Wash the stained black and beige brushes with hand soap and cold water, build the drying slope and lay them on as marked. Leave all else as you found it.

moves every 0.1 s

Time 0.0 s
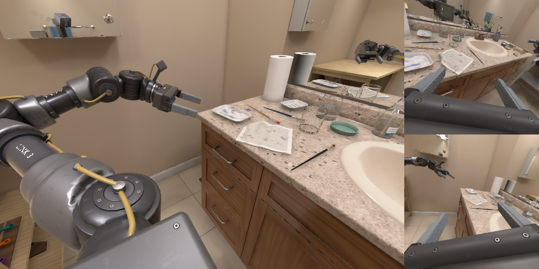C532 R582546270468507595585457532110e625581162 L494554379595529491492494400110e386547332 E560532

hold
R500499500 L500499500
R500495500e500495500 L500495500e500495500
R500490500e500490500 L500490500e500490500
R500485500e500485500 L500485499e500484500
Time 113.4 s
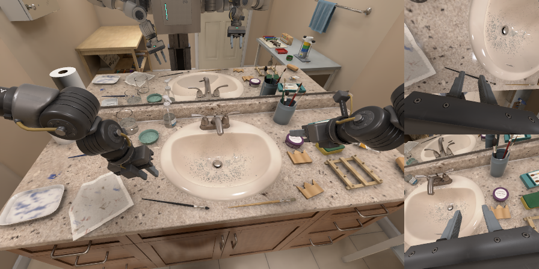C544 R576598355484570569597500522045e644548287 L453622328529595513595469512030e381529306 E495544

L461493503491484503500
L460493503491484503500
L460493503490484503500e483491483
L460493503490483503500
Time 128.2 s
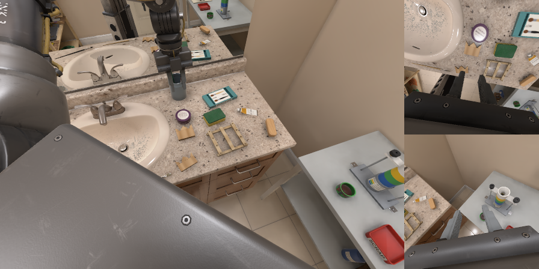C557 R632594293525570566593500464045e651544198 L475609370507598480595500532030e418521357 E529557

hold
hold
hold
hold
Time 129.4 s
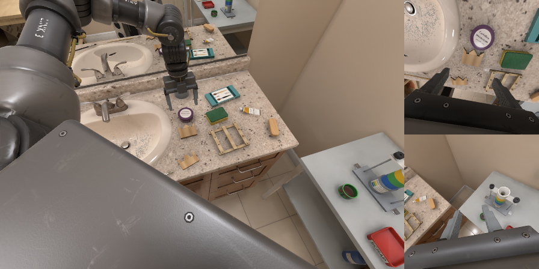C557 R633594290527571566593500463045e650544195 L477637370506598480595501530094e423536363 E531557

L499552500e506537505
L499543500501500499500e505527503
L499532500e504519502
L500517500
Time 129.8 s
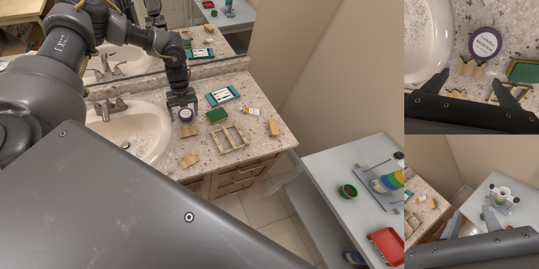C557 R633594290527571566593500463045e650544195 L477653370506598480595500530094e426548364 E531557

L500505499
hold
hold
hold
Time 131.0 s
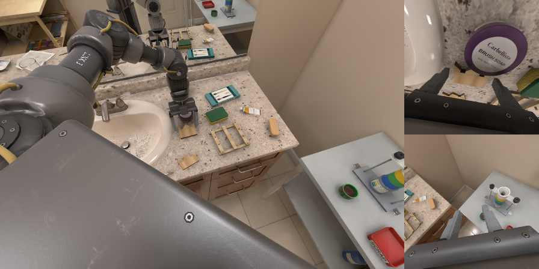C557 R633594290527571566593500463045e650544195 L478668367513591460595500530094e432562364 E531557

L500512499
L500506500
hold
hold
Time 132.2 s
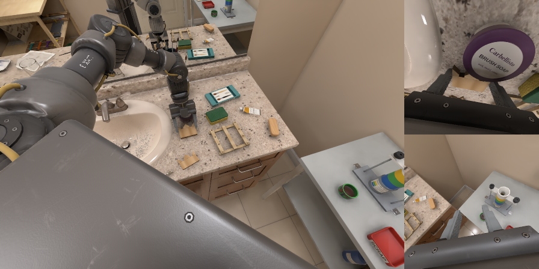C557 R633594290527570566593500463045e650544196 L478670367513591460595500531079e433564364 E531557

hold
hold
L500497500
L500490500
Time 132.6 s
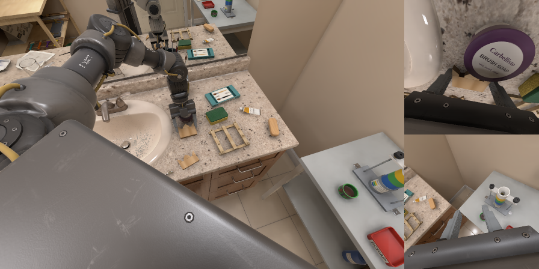C557 R633594290527571566593500463045e650544196 L478670367513591460595500531079e433564364 E531557

L502479502501501499500
L505469504502503499500
L509467509505506498500
L515472516509510497500e506475502
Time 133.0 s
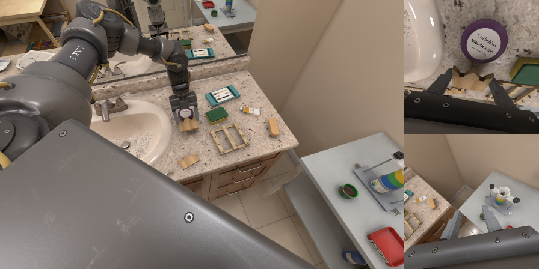C557 R633594291527570566593500463045e650544196 L480658370513592464597496525079e431557364 E531557

L519479521512512496500e511477503
L521484522513513496500e512483501
L520488522513513495500e510487501
L520489522513513495500e511488501
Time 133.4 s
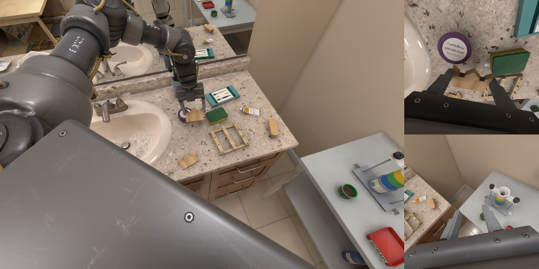C557 R633595291527571566593500463045e650544195 L487653378513596477599489508079e435550365 E531557

Re500501500 L520490523513513495500e509493500
L522491523513513495500e508498500
L521492522512513496500e507501501
L521490522513513496500
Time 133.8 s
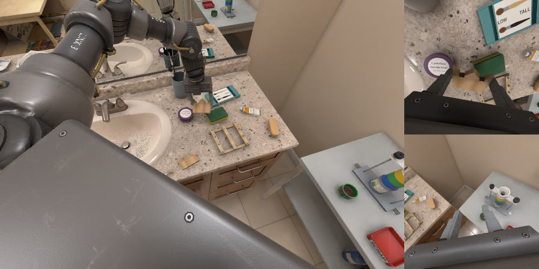C557 R633594290527570566593500463045e650544195 L497648389517598494597482484079e439547365 E531557

L521493522513513496500
L521493522513513495500
L521494522513513495500
L521496521513513495500
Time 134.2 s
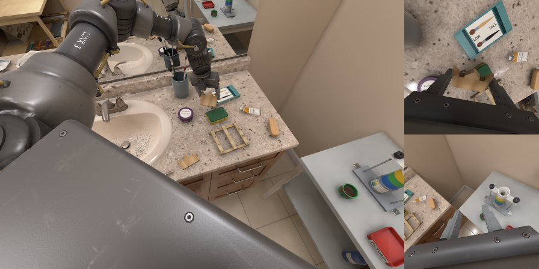C557 R633594291527570566593500463045e650544196 L506646398523597508591481463079e443546366 E531557

L522497522513513495500
L522497522513513495500
L521498522513513495500
L521499521513513495500
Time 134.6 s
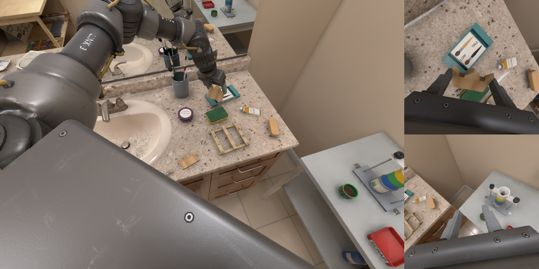C557 R633594290527571566593500463045e650544196 L515645407532593520581484443079e446548366 E531557

L521500521512513495500
L522500521513513495500
L522501521513513496500e507515499
L522503520513513496500e508518499
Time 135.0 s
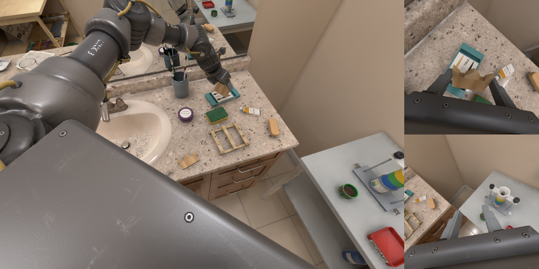C557 R633594290527570566593500463045e650544196 L524645416542586529568492427079e449552365 E531557

L522504521513513495500e510516498
L522504521513513494500
L522505520513513495500
L522506520513513495500
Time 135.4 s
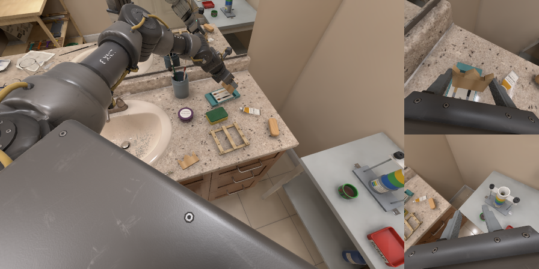C557 R633594290527571566593500463045e650544196 L533647424553577535553502415079e455559364 E531557

L520506517511512496500
L515505514509509496500e511523494
L509503509506506497500e507517496
Le503509499
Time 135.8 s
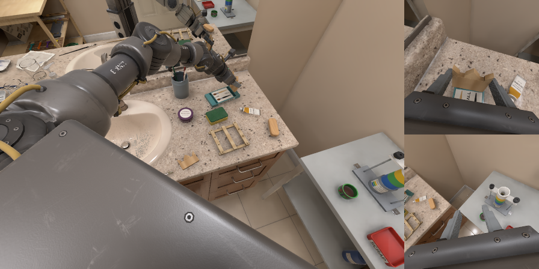C557 R633594290527571566593500463045e650544195 L538649429561571536542510410079e460568362 E531557

hold
L500499499
hold
L501501500
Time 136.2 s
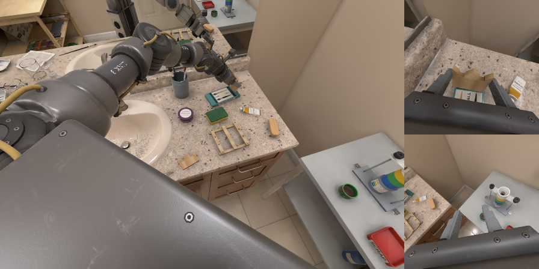C557 R633594290527570566593500463045e650544196 L538649429561570536542510410079e460568362 E531557

L500506500500499500500
L500512499
L499513499
L499511500
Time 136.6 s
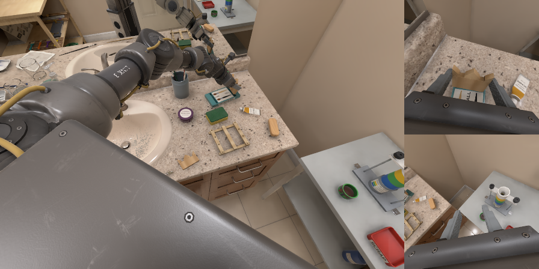C557 R633594290527571566593500463045e650544196 L538654429561570537543510410079e461571361 E531557

L499507500
L500506500
L502503500
L502501501
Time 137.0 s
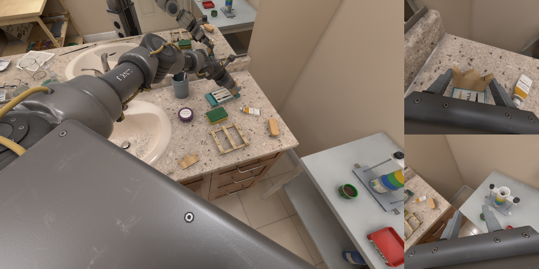C557 R633594290527570566593500463045e650544196 L539656429561570537543510410079e463574360 E531557

L503500501501499499500
L502500501502499498500
L499500499504500493500
L496500498506500488500
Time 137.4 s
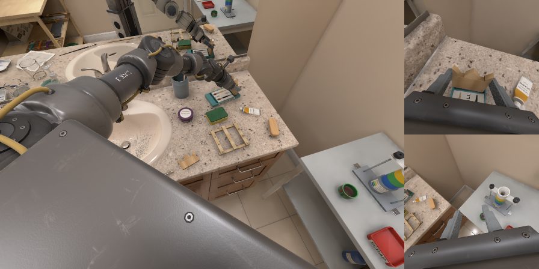C557 R633594291527570566593500463045e650544196 L539656430563567539544511411079e461575360 E531557

L494501497507500485500
L494500496508500484500
L496500494507500488500
L499500492504500491500
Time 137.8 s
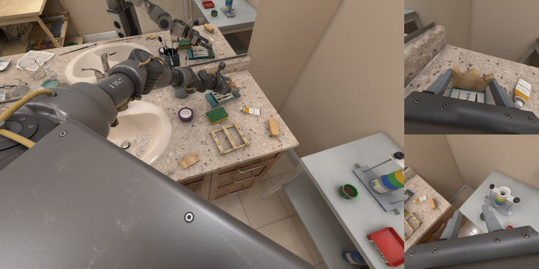C557 R633594290527571566593500463045e650544195 L537656427575548546547511412079e452583358 E531557

L499502495500500492500
L497504499497500492500
L498506501495500494500
L498507501494500497500
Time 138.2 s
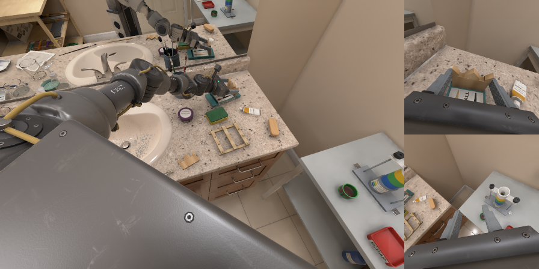C557 R633594290527571566593500463045e650544196 L536657427580541544547503412079e451589356 E531557

L499506501
L499505500
hold
hold
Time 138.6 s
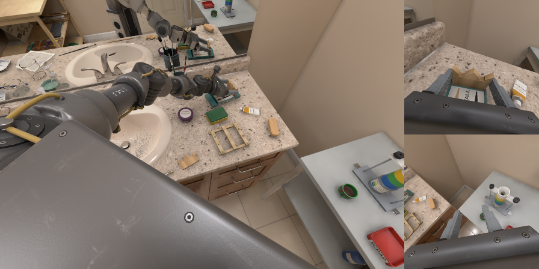C557 R633594290527571566593500463045e650544196 L536659427580542543547501412079e452591355 E531557

hold
L500500500499500500515
hold
hold
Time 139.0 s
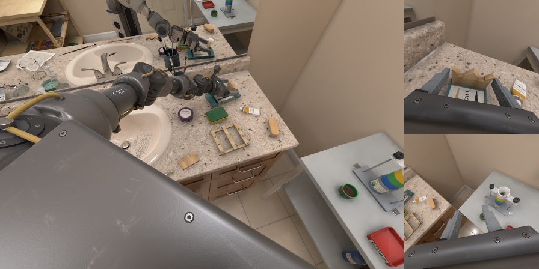C557 R633594290527571566593500463045e650544196 L536659427580542542547500412094e453592355 E531557

hold
hold
hold
L499499500
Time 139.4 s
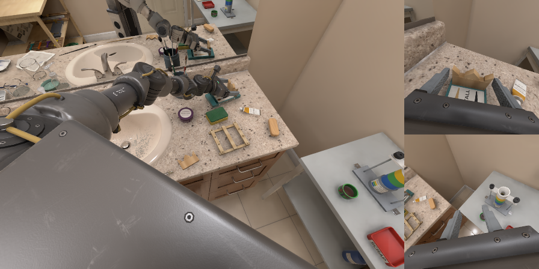C557 R633594290527571566593500463045e650544196 L536659427580542542547500412094e453591355 E531557

L498494499
L496487498
L493478495499498501500
L489472490496497501500
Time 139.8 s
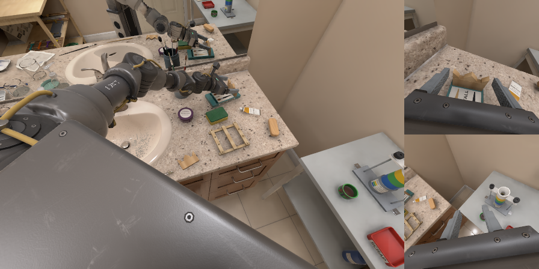C557 R633594290527571566593500463045e650544195 L534653426579543543548499412094e447586358 E531557

L485475482491493502500
L482484476488490503500
L482489472486489503500
L482492472485489503500
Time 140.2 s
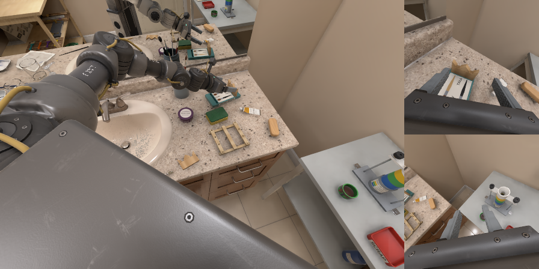C557 R633594291527570566593500463045e650544196 L527646416571553546560487421094e433573362 E531557

L483494473485488503500
L483495473485488504500
L483496472485489504500
L483496473485489504500e489483501
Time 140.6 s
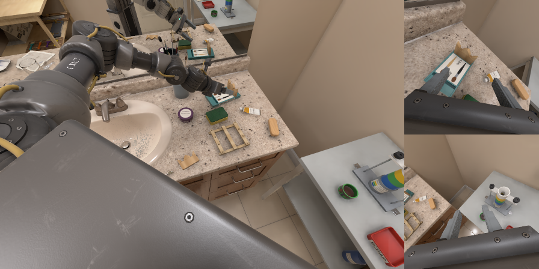C557 R633594290527571566593500463045e650544195 L521644406562564545572477434094e425566362 E531557

L483497473485488504500e492484501
L483497473485488503500e494485501
L482499471485488503500e494489500
L482500471485488504500e496489501
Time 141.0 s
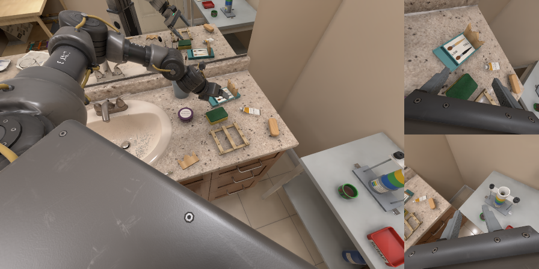C557 R633594291527571566593500463045e650544196 L513643393551577539583468455094e421561362 E531557

L482500471485488504500
L483501472484488504500
L483501471484488504500
L483502471485488504500
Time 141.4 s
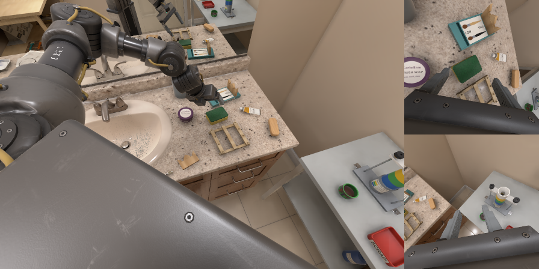C557 R633594290527570566593500463045e650544196 L506642381541586529591465477094e420557362 E531557

L483503471485488504500
L483503471485488504500
L484503471485488504500
L483504470485488503500e499496499
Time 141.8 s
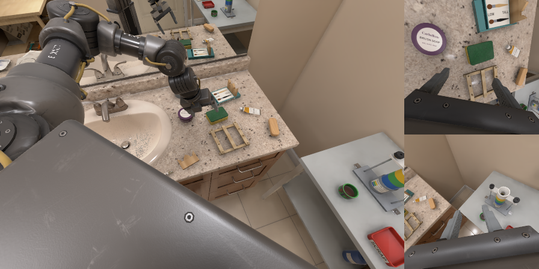C557 R633594291527570566593500463045e650544196 L499644369533593517594467501094e419555362 E531557

L483505470485488503500e497497499
L483506469485488504500e496498500
L483506470485489504500
L483506470485489504500
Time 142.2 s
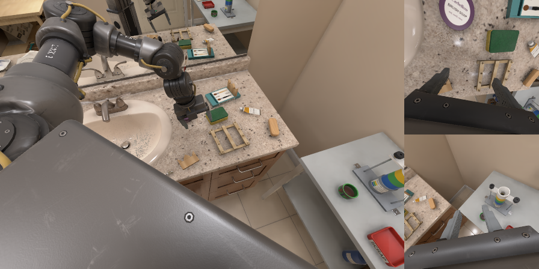C557 R633594290527571566593500463045e650544196 L492646357526596502594474523094e418555362 E531557

L483507470485488504500
L484508470485488503500
L484508470485488503500
L484508470486489503500
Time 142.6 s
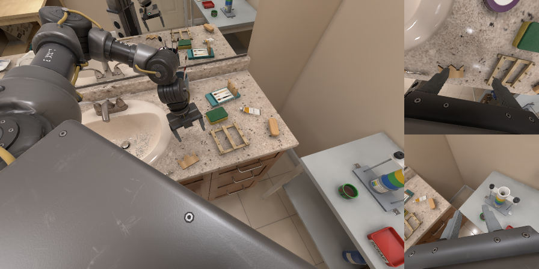C557 R633594290527570566593500463045e650544196 L485649344523596486589485543094e414558360 E531557

L483509469485489504500
L484509471486489504500e490505496
L487508476488490503500
L491505482491493502500
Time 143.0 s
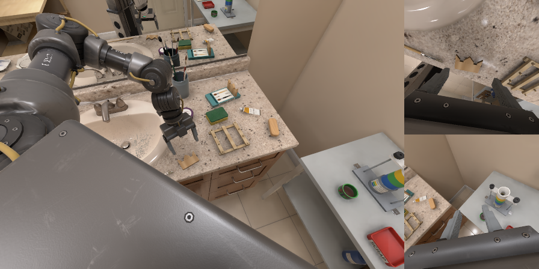C557 R633594291527570566593500463045e650544196 L479653333522594472582498557094e410561359 E531557

L495503490
L499501497498499500500
hold
hold
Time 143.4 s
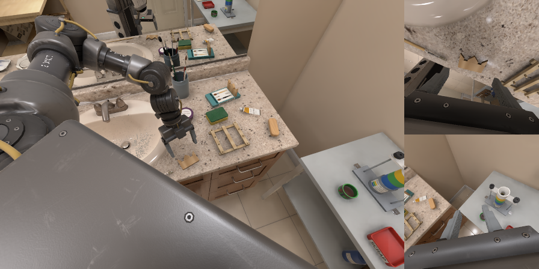C557 R633594290527571566593500463045e650544196 L479654332522593470581500559094e409562358 E531557

hold
L501506499497501498500
L502514497494502495500
L503524495490503492500
